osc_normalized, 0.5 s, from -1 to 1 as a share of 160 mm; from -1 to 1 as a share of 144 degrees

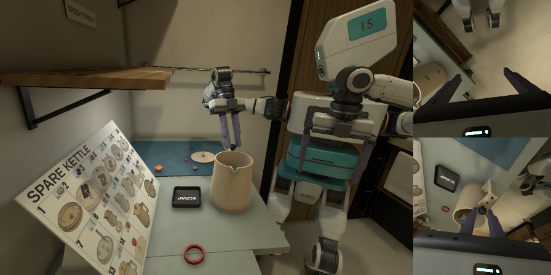R 387 -333 989, 29 33 -90, -75 66 0, 32. L 439 -37 981, 0 0 -100, 0 100 0, 128. Base. Camera 1043 -163 1261, -86 -36 -35, -40 91 5

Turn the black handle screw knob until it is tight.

[-0.002, -0.001, 0.009, -0.061, 0.054, 0.003, 0.50, 0.000, 0.000, 0.000, 0.000, 0.000, 0.000, -1.00, 0.000, 0.000, 0.000]
